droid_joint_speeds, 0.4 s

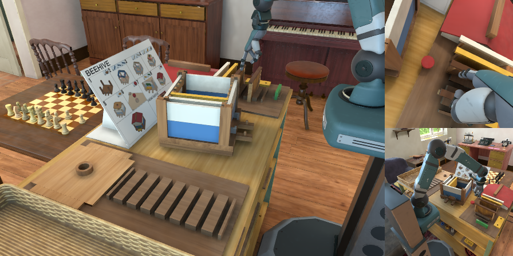R joints 31 20 108 52 -11, 423 -206 198, -57 21 -80, 75 -27 -60, 0, tips 19 79 94, 26 140 101, 5 40 63. Torso joints 634. Base. Camera 192 964 611, 35 -77 -53, -91 -42 0

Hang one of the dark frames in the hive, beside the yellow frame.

[0.35, 0.28, -0.29, 0.03, -0.91, 1.00, 0.000, 0.000, 0.000, 0.000, 0.000, 0.000, 0.000, 0.000, 0.000, 0.000, 0.000, 0.000, 0.000]
